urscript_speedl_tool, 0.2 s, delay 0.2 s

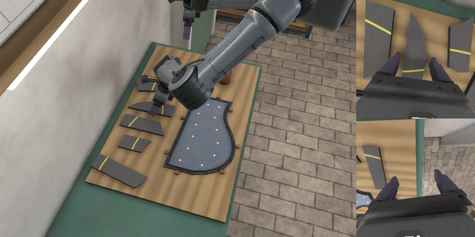R 70 976 1306, -5 100 -1, 13 2 99, 94. L -61 1076 940, -32 94 8, 25 0 97, 76. Base. Camera 1111, 2 78 63, 100 -3 0

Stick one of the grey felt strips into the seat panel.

speedl(in_tool([0.000, 0.000, 0.000, 0.00, 0.00, 0.00]), a=5) # right
rq_move(0) # right
speedl(in_tool([0.000, 0.000, 0.000, 0.00, 0.00, 0.00]), a=5) # left
rq_move(179) # left
set_base([0.000, 0.000, 0.00])
